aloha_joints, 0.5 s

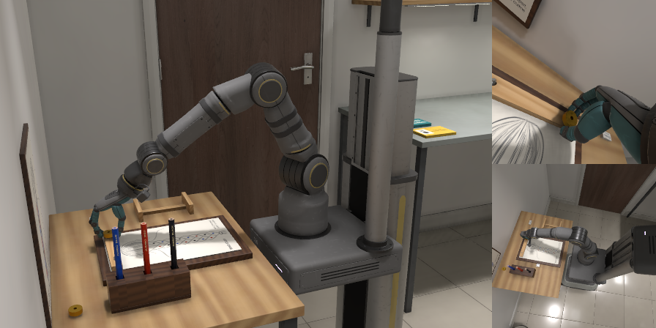R joints -19 20 -25 109 -10 15 25, 554 -47 42, 4 -2 -100, 95 -32 5, 27, tips 11 19 104, 18 59 105, 3 59 105. Torso joints 429. Base. Camera 639 1172 613, -32 -89 -32, -94 34 -1
[-0.330, 0.352, -0.440, 1.901, -0.167, 0.254, 0.440, 0.34, 0.011, 0.019, 0.104, 0.018, 0.059, 0.105, 0.003, 0.059, 0.105, 0.429, 0.000, 0.000, 0.000]

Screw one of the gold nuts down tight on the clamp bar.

[0.047, 0.314, -0.084, 1.909, 0.122, 0.214, -0.119, 0.08, 0.014, 0.031, 0.102, 0.018, 0.050, 0.104, 0.003, 0.052, 0.103, 0.429, 0.000, 0.000, 0.000]
